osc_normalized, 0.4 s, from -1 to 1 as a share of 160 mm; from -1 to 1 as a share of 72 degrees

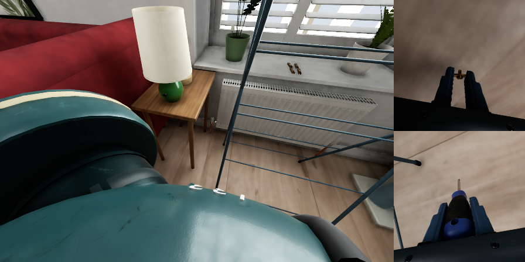R 342 -307 206, 30 -36 -88, -92 -36 -16, 32. L 27 388 51, -4 -4 -100, 76 -65 0, 18. Base. Head 42 48. Camera 88 53 942, 50 45 -74, 67 -74 0

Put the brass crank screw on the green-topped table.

[0.000, 0.000, 0.000, 0.000, 0.000, 0.000, 1.00, 0.230, -0.079, -0.005, 0.000, 0.000, 0.000, 1.00, 0.000, 0.000, 0.000, 0.000, 0.000]
